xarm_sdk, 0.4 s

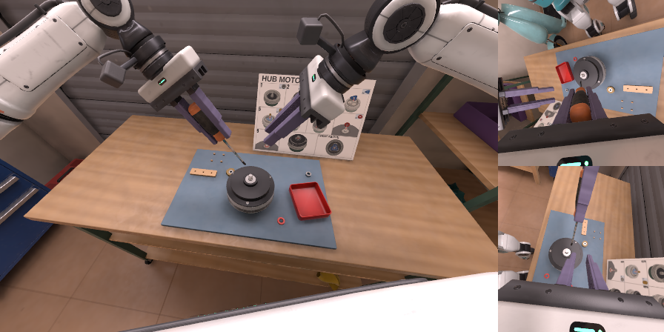R 457 -109 257, 26 47 -84, 95 -28 13, 26. L 471 13 259, -15 -52 -84, 20 82 -54, 29. Base. Head -8 49. Camera 147 -11 511, 65 -9 -75, -14 -99 0
right.set_servo_cartesian([457.0, -108.9, 257.4, 171.0, -31.3, 78.3])
right.set_gripper_position(173)
left.set_servo_cartesian([471.2, 13.4, 259.1, -147.6, -1.1, 165.5])
left.set_gripper_position(189)
base.move(0.0, 0.0, 0.0)
head.move(-8.2, 49.0)

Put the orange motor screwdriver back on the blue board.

right.set_servo_cartesian([499.3, -23.5, 253.3, 171.7, -41.6, 73.4])
left.set_servo_cartesian([523.4, 29.8, 240.5, -135.3, 0.5, 164.4])
left.set_gripper_position(0)
base.move(-0.1, 0.0, 0.0)
